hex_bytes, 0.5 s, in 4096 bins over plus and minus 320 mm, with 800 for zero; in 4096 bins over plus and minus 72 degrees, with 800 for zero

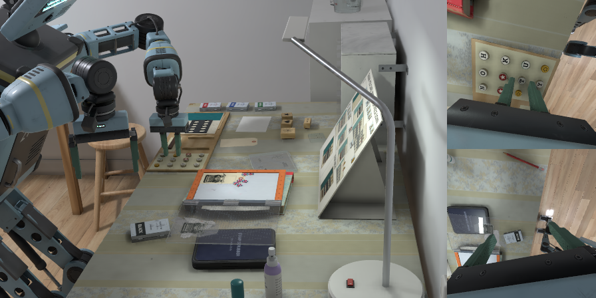R -290 554 1218, -2 100 -2, -98 -2 -18, 110. L -215 767 1782, -1 100 1, -99 -1 17, 29. Base. Camera 808, -3 40 92, 100 7 0

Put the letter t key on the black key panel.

8008008008008008000007FD800863800800800BCE800800800
